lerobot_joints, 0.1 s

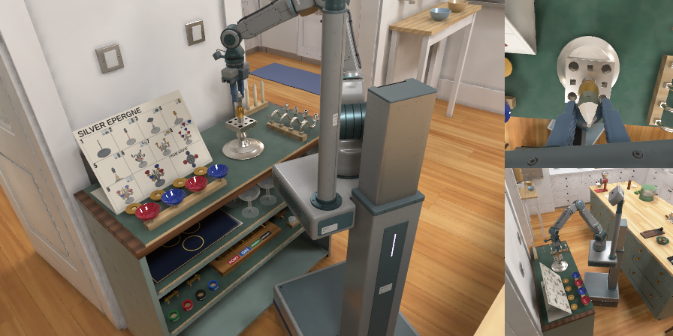R joints 21 34 68 105 -35 65 -156, 471 223 244, 0 -1 -100, 57 -82 1, 29. Torso joints 548. Base. Camera -857 610 839, 79 -25 -55, -34 -94 -7
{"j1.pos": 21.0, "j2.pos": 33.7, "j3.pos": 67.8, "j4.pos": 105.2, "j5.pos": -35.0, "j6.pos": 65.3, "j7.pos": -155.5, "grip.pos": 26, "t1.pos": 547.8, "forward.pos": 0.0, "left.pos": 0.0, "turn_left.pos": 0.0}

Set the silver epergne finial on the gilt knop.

{"j1.pos": 18.3, "j2.pos": 31.3, "j3.pos": 63.0, "j4.pos": 104.8, "j5.pos": -31.5, "j6.pos": 63.8, "j7.pos": -140.0, "grip.pos": 0, "t1.pos": 547.8, "forward.pos": 0.0, "left.pos": 0.0, "turn_left.pos": 0.0}
